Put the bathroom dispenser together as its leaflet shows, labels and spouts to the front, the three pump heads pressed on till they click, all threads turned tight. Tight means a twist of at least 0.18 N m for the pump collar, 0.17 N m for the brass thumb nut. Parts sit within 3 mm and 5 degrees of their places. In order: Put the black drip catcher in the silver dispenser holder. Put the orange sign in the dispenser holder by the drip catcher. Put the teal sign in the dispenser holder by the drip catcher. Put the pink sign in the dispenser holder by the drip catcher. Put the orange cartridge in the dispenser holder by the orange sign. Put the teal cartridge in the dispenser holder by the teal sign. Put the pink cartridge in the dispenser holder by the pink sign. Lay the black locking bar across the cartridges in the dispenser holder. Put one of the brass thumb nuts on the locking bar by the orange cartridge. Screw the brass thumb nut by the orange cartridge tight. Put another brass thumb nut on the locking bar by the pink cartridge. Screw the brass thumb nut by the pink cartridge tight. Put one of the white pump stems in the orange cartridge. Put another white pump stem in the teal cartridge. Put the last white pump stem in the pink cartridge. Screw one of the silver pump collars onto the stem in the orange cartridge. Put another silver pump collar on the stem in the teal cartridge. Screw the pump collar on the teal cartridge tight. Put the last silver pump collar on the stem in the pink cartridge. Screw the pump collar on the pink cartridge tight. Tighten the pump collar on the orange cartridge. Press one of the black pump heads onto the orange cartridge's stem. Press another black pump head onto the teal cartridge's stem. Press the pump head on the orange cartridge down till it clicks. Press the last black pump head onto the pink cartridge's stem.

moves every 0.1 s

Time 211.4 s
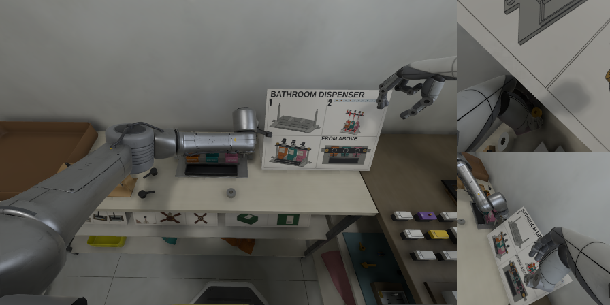C551 R605580353500600500444500583036t514524634i526577636m507577635r489543571e648515251 L523659396500600500472500404018t516467634i526432635m507434636r489457571e441590326 E501551

Lt501496500i500504500m500501499
Lt500501500i500502500m500500499
Lt500495498m500503498r500500499
Lt501490497i499503499m500507498r500500497
Lt501486496i499505498m500508498
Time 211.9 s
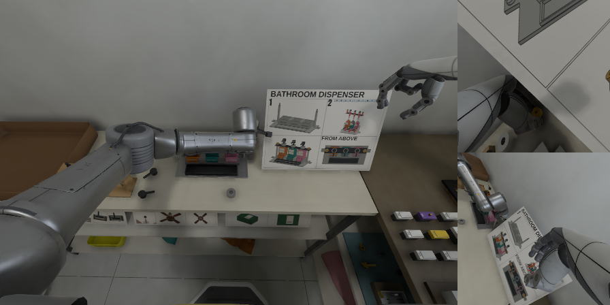C551 R605580353500600500444500583036t514524634i526577636m507577635r489543571e648515251 L523659396500600500472500404015t516466634i526434636m507436635r489457570e440590326 E501551

Lt501487497r500500497
Lt501487496i499506498r500500497
Lt501487496m499506497r500500497
Lt501487496r500500497
Lt501488496r500499497
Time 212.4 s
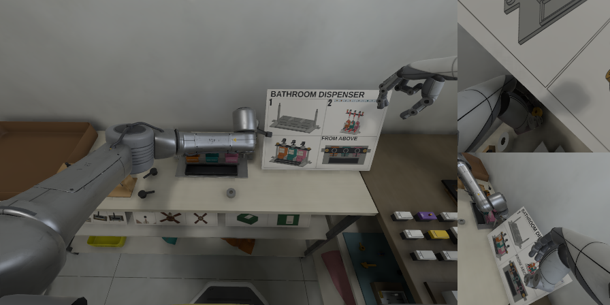C551 R605580353500600500444500583036t514524634i526577636m507577635r489543571e648515251 L523659396500600500472500404014t516465634i526434635m507437635r489457566e440590326 E501551

Lt501488496r500499497
Lt501488497r500499497
L499495499t501488497r500499498e502495503
L499489499t501488497
L497481500500499500500t501487497r500498499
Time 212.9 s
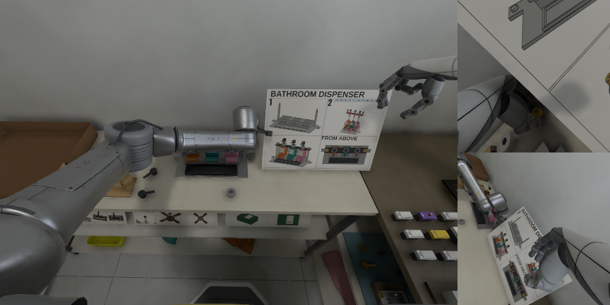C551 R605580353500600500444500583036t514524634i526577636m507577635r489543571e648515251 L523658396500600500472500404014t516466634i526434635m507437635r489455561e440588327 E501551

L495472501500497500500t501487497
L493463502500496500500t501487496
L491455502500494500500t501487496e493477509
L489452498501492500500t501488496e490475509
L487452492502491500500t500488496
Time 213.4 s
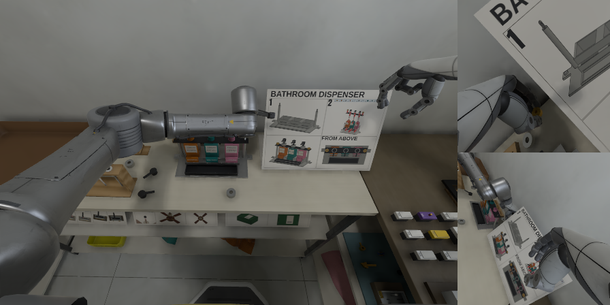C551 R605580353500600500444500583036t514524634i526577636m507577635r489543571e648515251 L519637397500600502482502402014t516465634i526434635m507437635r489453560e434578330 E501551

L486461480502487500500t500488496
L485474465502483500500t500488496
L488485459501480500500t500488497
L493486464498480501500t500488497e509503500
L497490473495483501500t500488497m500505498e513500501
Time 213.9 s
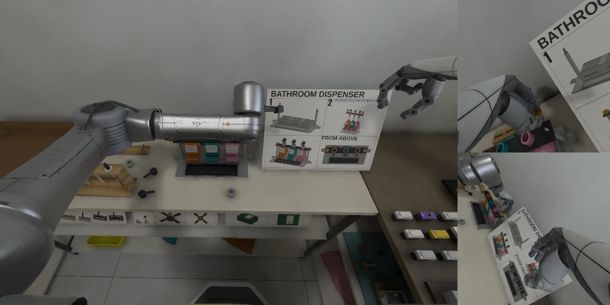C551 R605580353500600500444500583036t514524634i526577636m507577635r489543571e648515251 L514624382501600504512504401014t516466634i526434635m507437635r489453560e430578330 E501551

L499495481496488501500t500488496e513501501
L499500489497492501500t500488496
Lt500488496
Lt500488497
L499499498t500488497
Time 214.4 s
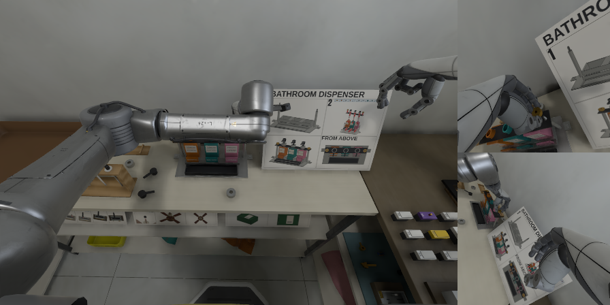C551 R605580353500600500444500583036t514524634i526577636m507577635r489543571e648515251 L513623377500600500525500403014t516465634i526434635m507437635r489453560e432579330 E501551

Lt500488497
Lt500488496
Lt500488496
L500500499t500488496
Lt500488497
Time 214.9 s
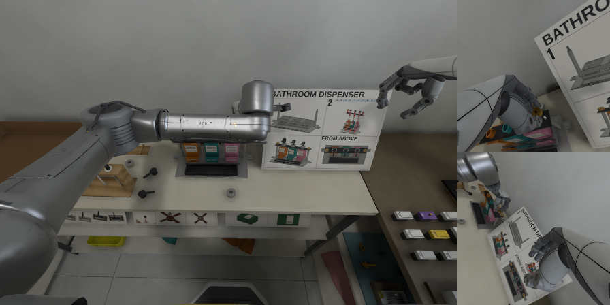C551 R605580353500600500444500583036t514524634i526577636m507577635r489543571e648515251 L513623376500600500525500403014t516465634i526434635m507437635r489453560e433579330 E501551

Lt500488497
Lt500488497
Lt500488496
Lt500488496
L498500499t500488496
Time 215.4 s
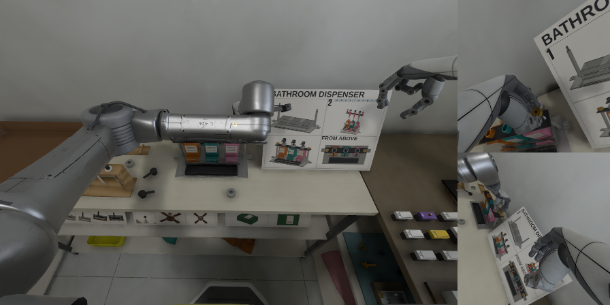C551 R605580353500600500444500583036t514524634i526577636m507577635r489543571e648515251 L514623376500600500525500403014t516465634i526434635m507437635r489453560e433579330 E501551

L498501499t500488497
L498504498t500488497
L499506498t500488497
L499507499t500488496
L499506500t500488496
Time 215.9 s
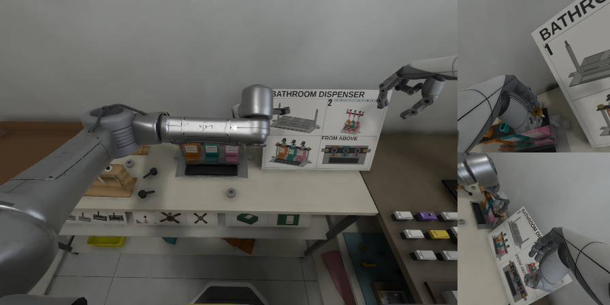C551 R605580353500600500444500583036t514524634i526577636m507577635r489543571e648515251 L513626376499600500525500403014t516465634i526434635m507437635r489453560e433580330 E501551

L499504499t500488496
L499502499500501499500t499488497
L499501499500508499500t499488497
L498501499500515500500t499488497
L498501499500517500500t499488496
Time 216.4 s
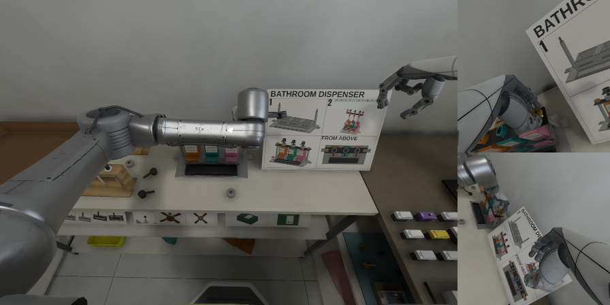C551 R605580353500600500444500583036t514524634i526577636m507577635r489543571e648515251 L513628376500600500514500401014t516465634i526434635m507437635r489453560e429581329 E501551

L498501499500516500500t499488496e485493500
L499500499500516499500t499488496
L499499500500518499500t499488497
L499500499500523499500t499488497
L499501499500528499500t499488497e479489499
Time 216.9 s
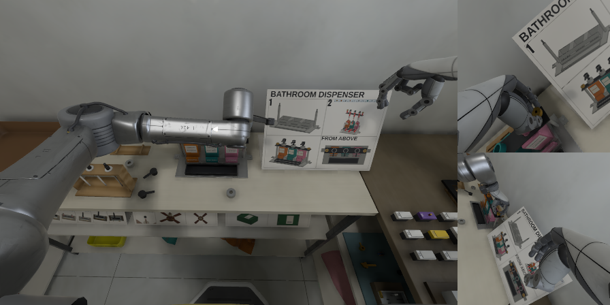C551 R605581353500600500444500583036t514524634i526577636m507577635r489543571e648515251 L513629377500600500479500402014t516465634i526434635m507437635r489453560e421578329 E501551

L499501500500527499500t499488496
L499499500500522499500t499488496
L499498499500513499500t499488496
Lt499488497
Lt499488497
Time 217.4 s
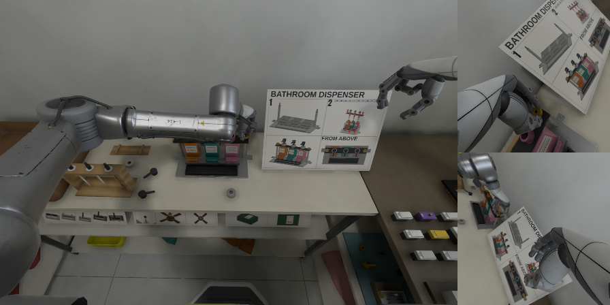C551 R605580353500600500444500583036t514524634i526577636m507577635r489543571e648515251 L514629377500600500449500414014t516465634i526434635m507437635r489453560e415573329 E501551

Lt499488497
L499499499500501500500t499488496
L499500499500508500500t499488496
L499500499500516500500t499488496
L499500500500519500500t499488497
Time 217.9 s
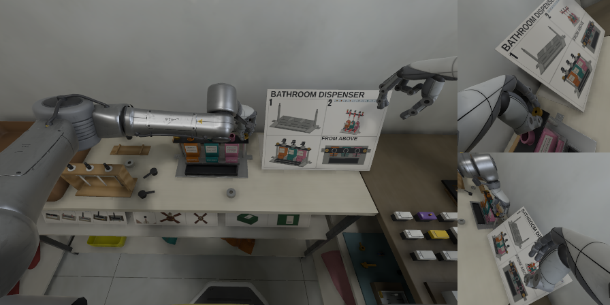C551 R605581353500600500444500583036t514524634i526577636m507577635r489543571e648515251 L514630377500600500439500421014t516465634i526434635m507437635r489453560e413572329 E501551

L499500500500520499500t499488497
L499500499500521499500t499488497
L499499499500522499500t499488496
L499500499500523500500t499488496e503477506
L499500499500525500500t499488497
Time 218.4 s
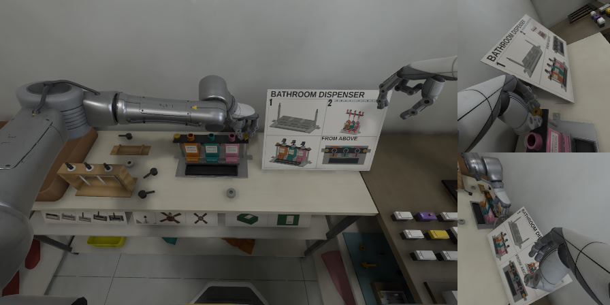C551 R605580353500600500444500583036t514524634i526577636m507577635r489543571e648515251 L514630377500600500413500451014t516465634i526434635m507437635r489453560e412563330 E501551

L499500499500531500500t499488497
L499500500500534500500t499488497
L500500499500524500500t499488497i499507498
L500500498499510500500t499489497m500504499
L499500499t499488496
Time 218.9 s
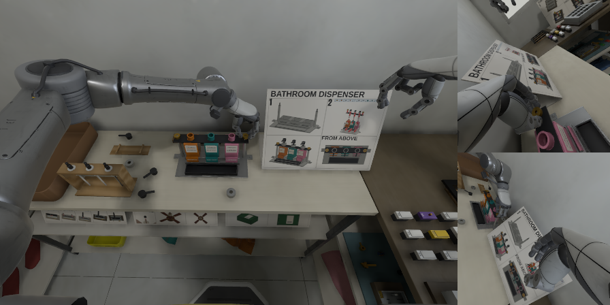C551 R605580353500600500444500583036t514524634i526577636m507577635r489543571e648515251 L514630377500600500400500492014t516466634i526434635m507437635r489453560e416556333 E501551

Lt499488496i499506498
Lt499490497i499505498
L499499498500499500500t499496499i500502499m500501499
L499498497500498500500t500501500i500500501m500499500
L499497497500494500500i500499500
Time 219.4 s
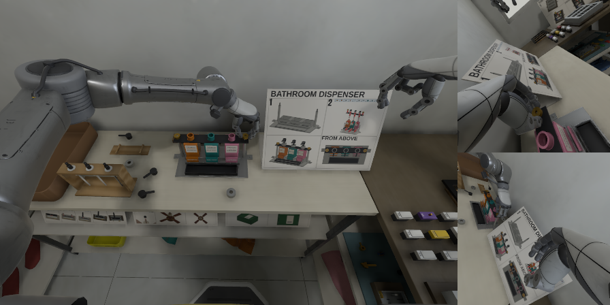C551 R605580353500600500444500583036t514524634i526577636m507577635r489543571e648515251 L514630377500600500400500491016t516467634i526433635m507436635r489453560e416556332 E501551

L499498497500490500500t500501500m500499500
L499499497500479500500i500499500e491518495
L499500497500468500500t500502500i500497500m500498500e487539490
L499500498501460500500t499504500i500495500m500494499r500501503e493546489
L499500499501453500500i500497500m500493499r500502506
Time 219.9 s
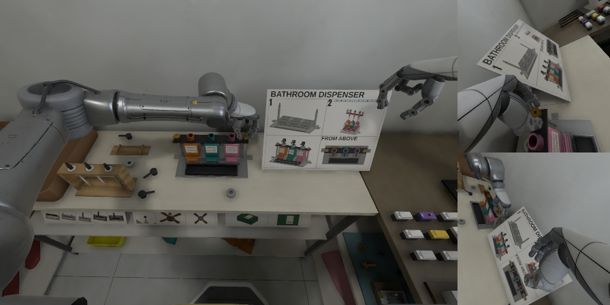C551 R605580353500600500444500583036t514524634i526577636m507577635r489543571e648515251 L514630376499600499415499448023t515470634i526430635m507432636r489454561e412568329 E501551

L500499499501449500500t500501500m499494499r500503507
L501499499501448500500m500498500r500502506
L501499499501451500500m500501500r500501504e533524500
L500499499501459501500r500500503
L495499496501470501500
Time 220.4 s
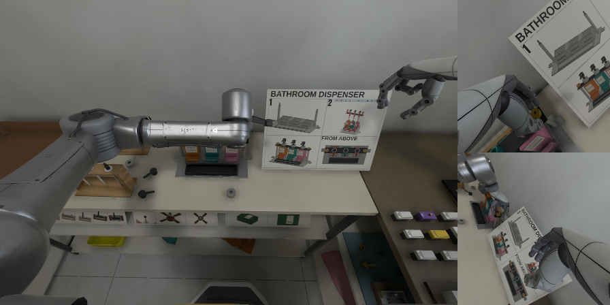C551 R605580353500600500444500583036t514524634i526577636m507577635r489543571e648515251 L514630376501600499486499401027t515471634i526429635m507428635r489457570e423582328 E501551

L485499488501485501500
L484500484
L499500489i499503499
L517501494i498509498e520498504
L527501496i498512498
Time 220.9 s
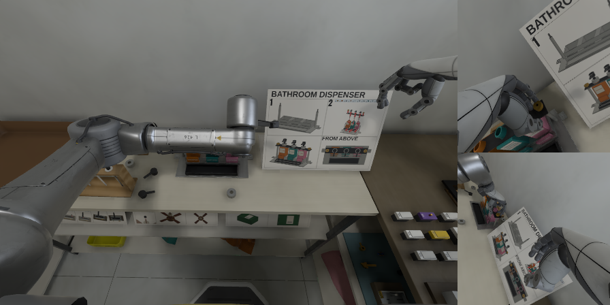C551 R605580353500600500444500583036t514524634i526577636m507577635r489543571e649515251 L512629373501600501499501400031t515471634i526419637m507428635r489457571e426585327 E501551

L523500502i498514498m500501500
L511500515m501508499
L493499524i500499500m500509498
L477498517i501496501m500503499
L472499500m500499500e477500497
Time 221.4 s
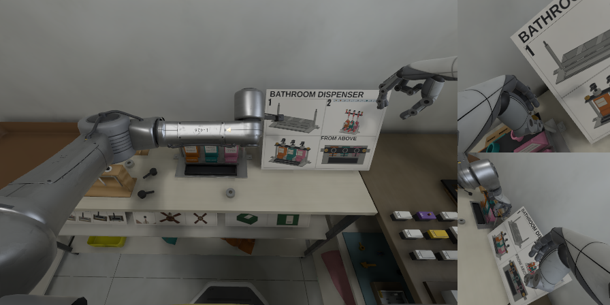C551 R605581353500600500444500583036t514524634i526577636m507577635r489543571e648515251 L516630380500600500498500400027t515473635i525431635m507429635r489457571e428583328 E501551

L474500482t501493499e476503495
L489500474t501493499e488505496
L508499482t500498500e508503500
L522500492e522500504
L529500495t500501500i500507499
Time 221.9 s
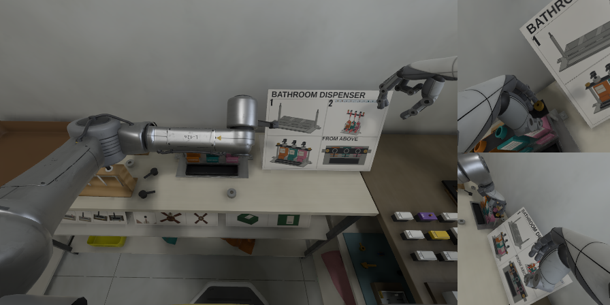C551 R605580353500600500444500583036t514524634i526577636m507577635r489543571e649515250 L514630373500600500499500400030t515470634i526420637m507428635r489457571e426584327 E501551

L524500501i500511498
L510499515m501508499
L492499524i500501500m500509498
L477499517i500498500m500503499
L473499500m500499500
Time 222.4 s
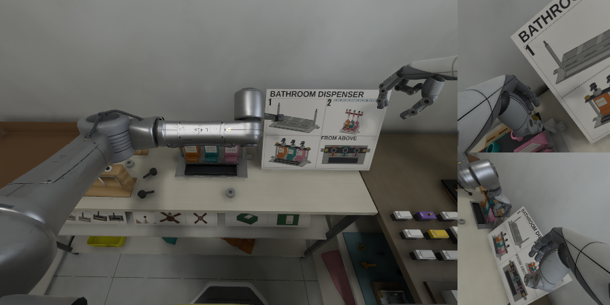C551 R605580353500600500444500583036t514524634i526577636m507577635r489543571e648515251 L515630380500600500498500400031t514477635i526430635m507430635r489457571e428583328 E501551

L475500482t501493499i500499500e477503495
L490500473t501493499e488504496
L508500481t500498500e508503500
L522499492e522502503
L529500495t500501500i500508499e527501504
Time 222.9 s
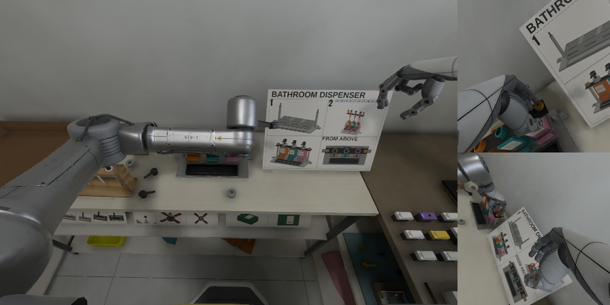C551 R605580353500600500444500583036t514524634i526577636m507577635r489543571e649515251 L512630373500600501499501400030t515470634i526420637m507428635r489457571e426585327 E501551

L525500495i499512498e524500503
L516499495m501508498
Li500501500m500511497
L498499498i500498500m500508497
Lm499506498
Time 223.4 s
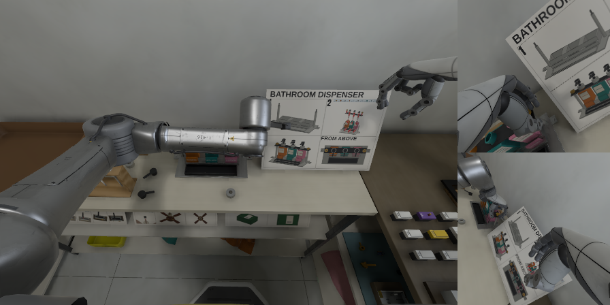C551 R605581353500600500444500583036t514524634i526577636m507577635r489543571e648515251 L520630372500600500498500400026t515471634i525430635m508427635r489457571e431585328 E501551

L496500505i500498500
L493499519
L486499527
L477499518m500501500
L473499499m500497501e478499498
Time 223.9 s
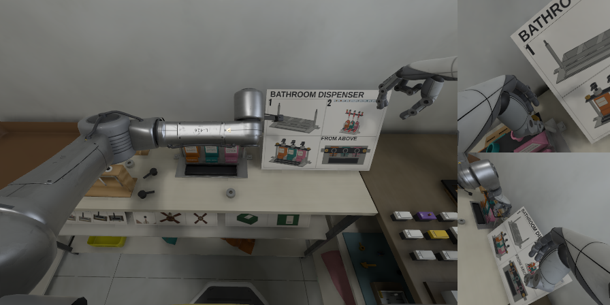C551 R605581353500600500444500583036t514524634i526577636m507577635r489543571e648515251 L516630380500600499498499400029t514475635i525428635m506433634r489457571e428584328 E501551

L475499482t501492499m500496501e477502496
L490499474t501493499e489505496
L509499481t500498500e508503500
L522500491i500502500
L529500495t500501500i501508499
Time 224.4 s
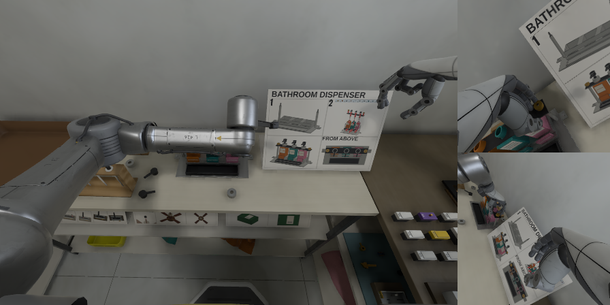C551 R605580353500600500444500583036t514524634i526577636m507577635r489543571e649515251 L514630373500600500499500400030t515470634i525419636m506428635r489457571e426585327 E501551

L524500502i500512498
L511499515i500507499m501507499
L493498524i500500501m501509498
L477499517i500498501m501503500
L472500500m501500500e477499497
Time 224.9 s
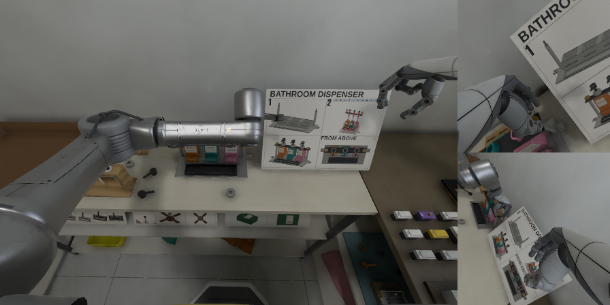C551 R605580353500600500444500583036t514524634i526577636m507577635r489543571e648515251 L516630380500600500498500400028t515474634i526430636m507430635r489457571e428584328 E501551

L474500482t501493499m500498500e476502495
L490499473t501492499e488505496
L509499481t500498500e508504500
L522499492e522502503
L529500495i500508498e528500504
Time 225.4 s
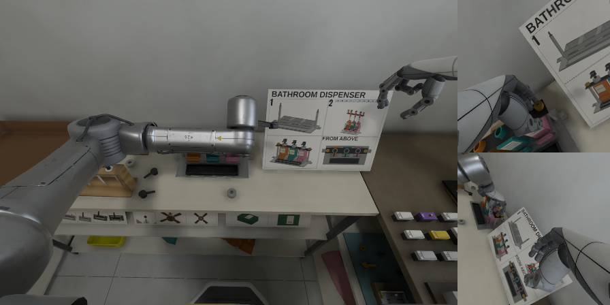C551 R605580353500600500444500583036t514524634i526577636m507577635r489543571e649515250 L514630373500600500499500400030t515470634i526420637m507427635r489457571e426585327 E501551

L524500501t500501500i500511497m500501500
L510499515i500506498m501508499
L492499524i500500501m500509498
L478499517i500498501m500502499
L473499500m500499500
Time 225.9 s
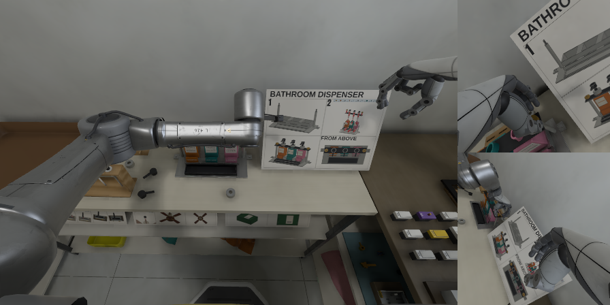C551 R605581353500600500444500583036t514524634i526577636m507577635r489543571e648515251 L515631380500600499498499400031t514477635i526429635m507430635r489457571e428584328 E501551

L475500482t501493499e477503495
L490500473t501492499e489503497
L508499481t500498500
L522499492
L530500495t500501500i500508499
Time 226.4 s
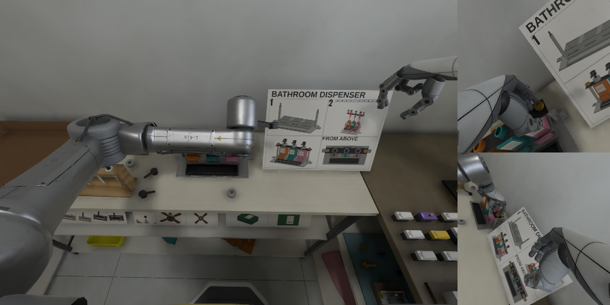C551 R605580353500600500444500583036t514524634i526577636m507577635r489543571e649515250 L514630373500600500499500400030t515470634i526420637m507428635r489457571e426585327 E501551

L524500501i499511498
L510499515i499506499m501508498
L493499524i500501500m500509498
L478499517i500498500m500503499e485494501
L473499500m500499500
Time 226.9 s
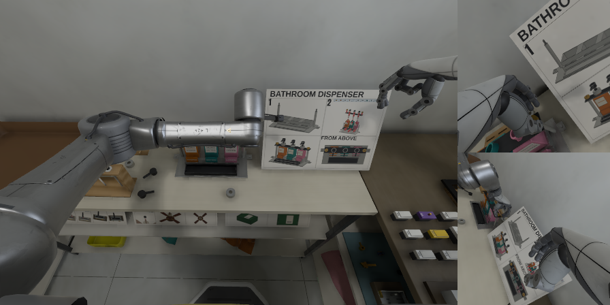C551 R605580353500600500444500583036t514524634i526577636m507577635r489543571e648515251 L516631380500600499498499400027t515473634i525430635m507430635r489457571e428583328 E501551

L475499482
L489500473t501493499
L508499481t500498500
L518499492
L516500495t500501500i501507499
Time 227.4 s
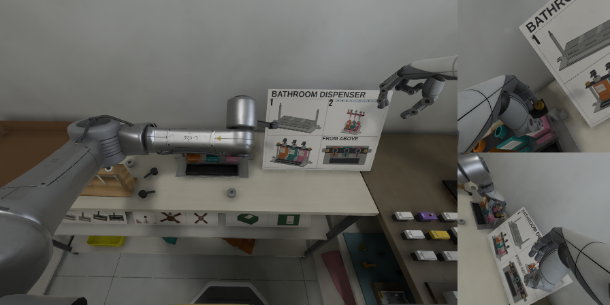C551 R605580353500600500444500583036t514524634i526577636m507577635r489543571e649515250 L513630373500600500499500400030t515470634i525419636m507428635r489457571e426585326 E501551

Li501512499
Li500512499m500503500
Li499512498m500505499
L501500496i498513497m500507499
L509500496i497514497m500508498
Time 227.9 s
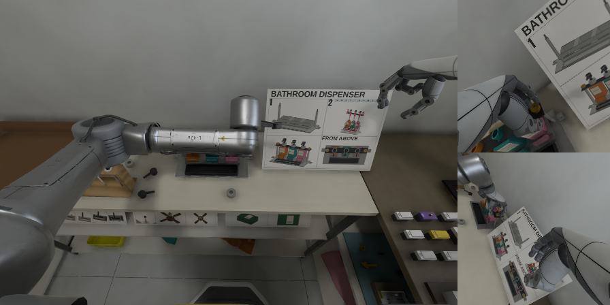C551 R605580353500600500444500583036t514524634i526577636m507577635r489543571e648515250 L514630373500600500499500400031t515471634i528423636m506424636r489457571e426585326 E501551

L519500495i497514497m500508498e519498503
L516500505i497511497m501510498e518495504
L503500521i499499500m501514497e508493504
L487499523i501493501m500510497
L474499512i501492502m500499500
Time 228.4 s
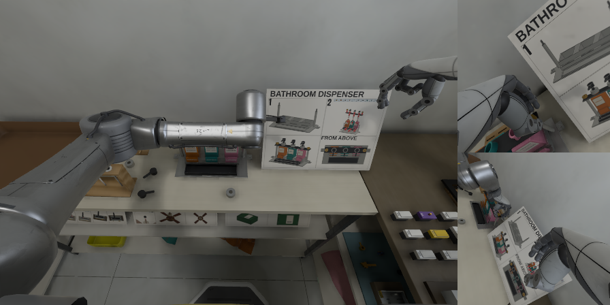C551 R605580353500600500444500583036t514524634i526577636m507577635r489543571e648515251 L517631379500600500498500400024t515473634i525433634m507434634r489457571e429583329 E501551

L472499492m500495501
L479499475t502491499
L498499475
L516500487t500499500e515501502
L527500494m500499500e526498505
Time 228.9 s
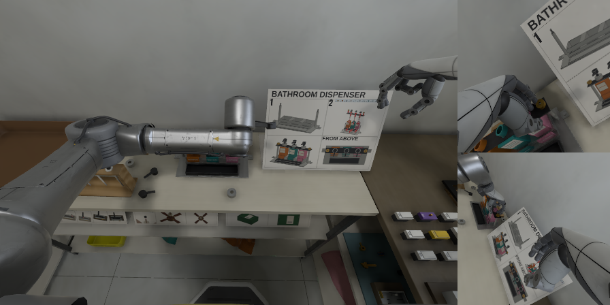C551 R605580353500600500444500583036t514524634i526577636m507577635r489543571e649515251 L512631373500600500499500400029t515470634i525420637m507429635r489457571e425585326 E501551

L530499495i501510498e528498505
L519499506i500510498
L503500521i500503499m501510498
L486499523i500499500m500506499
L474499512i500498501m500501500
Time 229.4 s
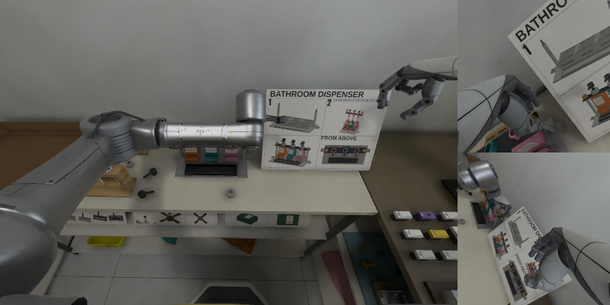C551 R605580353500600500444500583036t514524634i526577636m507577635r489543571e648515251 L516631379500600500498500400028t515473634i526430635m507429635r489457571e429584328 E501551

L473499492
L479499476t502491499e479503495
L497500475m500499500
L515500486t500499500
L527500494
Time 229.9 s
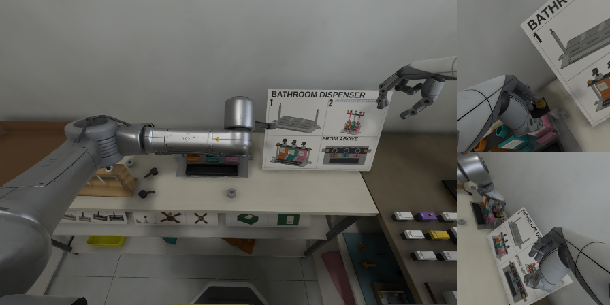C551 R605580353500600500444500583036t514524634i526577636m507577635r489543571e649515251 L512631373500600501500501400029t515470634i525421637m507428635r489457571e425585326 E501551

L531500495i500509498
L520499506i500511498
L506499521i500503499m501509498e509493504
L487499523i500499500m500507499e493491503
L473499511m500501500
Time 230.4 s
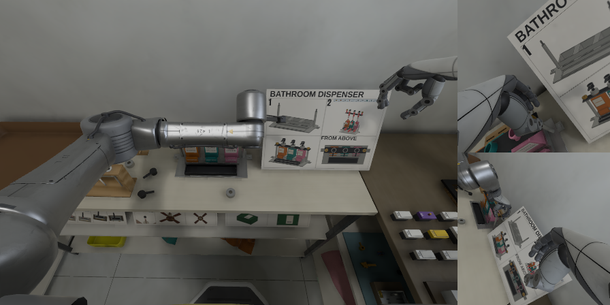C551 R605581353500600500444500583036t514524634i526577636m507577635r489543571e648515251 L517631379500600500499500400027t515472635i526430635m507429635r489457571e429583329 E501551

L472499492
L477499476t502491499
L497500475
L515500487t500499500
L527499494t500501500
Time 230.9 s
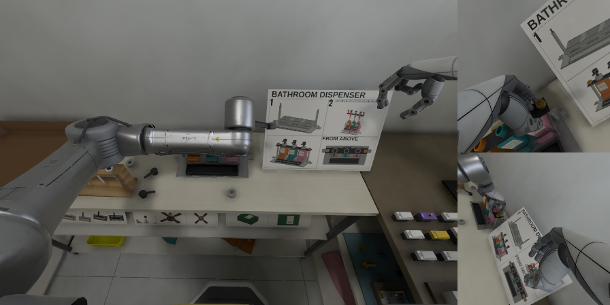C551 R605580353500600500444500583036t514524634i526577636m507577635r489543571e649515251 L511631373500600500499500400028t515469634i525422636m507429635r489457571e425586326 E501551

L530499495i500509499e528498505
L520499506i500511499m501500500e519495505
L510499520i500509499e511493504
L490499522i500501500m501506499e494494502
L475499511i500497500m500501500e480497499
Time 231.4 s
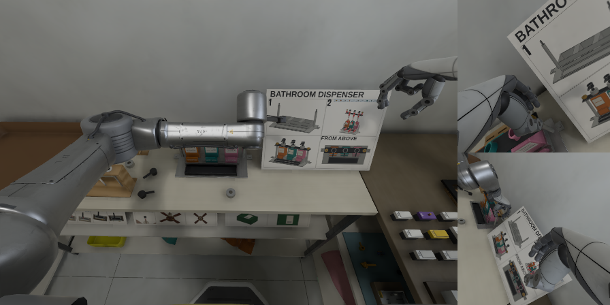C551 R605581353500600500444500583036t514524634i526577636m507577635r489543571e648515251 L518631379499600500499500400025t515470634i526432635m507428635r489457571e430583329 E501551

L479500498
L494500490t501492499
L505500488t501492499
L506499493
Lt500499500
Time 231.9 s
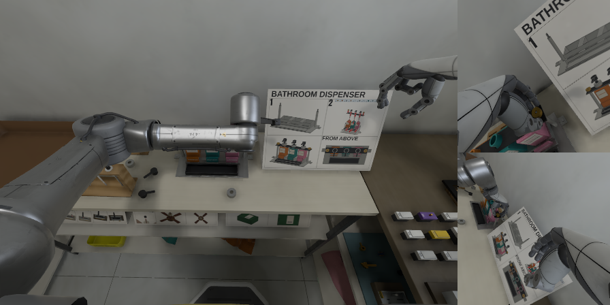C551 R605580353500600500444500583036t514524634i526577636m507577635r489543571e649515251 L514631376500600500499500400025t515469634i526429635m507428636r489457571e427584327 E501551

Lt500501500
hold
Lt500501500
hold
L498499499
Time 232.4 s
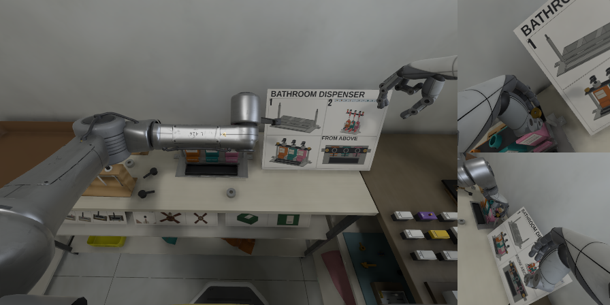C551 R605580353500600500444500583036t514524634i526577636m507577635r489543571e648515251 L514631376500600500499500400026t515470634i526429635m507428635r489457571e427584328 E501551

hold
hold
hold
Lt500498500i500502500m500503500
Lt501496500i500505500m500505500
Lt501496500i500508500m500505500
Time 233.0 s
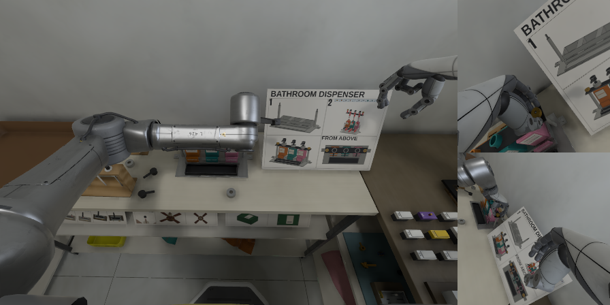C551 R605580353500600500444500583036t514524634i526577636m507577635r489543571e648515251 L514631376500600500499500400020t516468634i526432635m507432636r489457571e427584328 E501551

Lt501496500i500505500m500505500
Lt500501500m500505500
Lt501490497i499504498m500505498r500500499
Lt503475491i498512496m499510495r500500497
Lt504467486i497515494m499513492
Lt503473490i498512496m499511495r500500497
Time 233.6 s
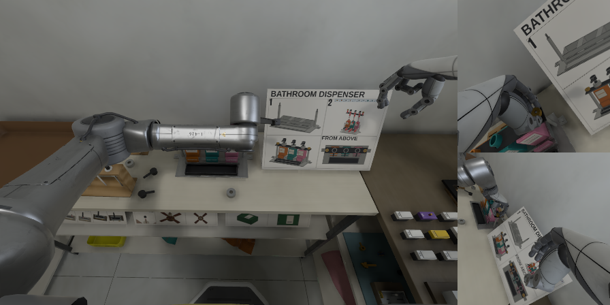C551 R605580353500600500444500583036t514524634i526577636m507577635r489543571e648515251 L514631376500600500498500400013t516465634i526435635m506436635r489457568e427584328 E501551

Lt503471488i497515494m500513494r500500497
Lt503467486i497517493m500514493r500500497
Lt504464484i496519493m499516492r500500497
Lt504464484r500499497
L500499499500506500500t504465484i496518493m499515492r500499497
